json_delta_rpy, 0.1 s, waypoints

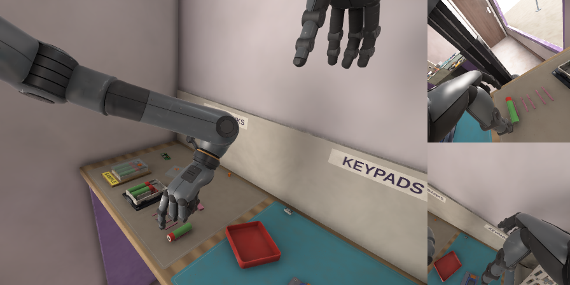R 605 34 441, 0 0 -100, 100 0 0, 96, tips 17 -13 122, 29 106 124, 6 107 125, -18 107 121. L 466 213 65, -1 0 -100, 97 23 -1, 52, tips 16 0 123, 28 -93 125, 6 -44 75, -13 -40 67. Camera 246 -155 457, 58 70 -42, 79 -61 7

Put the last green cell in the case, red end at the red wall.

{"right": {"position": {"x": 0.1, "y": -0.1, "z": -0.5}}, "left": {"position": {"x": 1.6, "y": -1.2, "z": -8.0}, "grip": 0.55, "thumb": {"thumb_x": 0.1, "thumb_y": 0.2, "thumb_z": 0.0}, "index": {"index_x": -0.2, "index_y": 0.4, "index_z": -0.2}, "middle": {"middle_x": 0.0, "middle_y": -0.1, "middle_z": 0.0}, "ring": {"ring_x": -0.2, "ring_y": 0.1, "ring_z": -0.9}}}
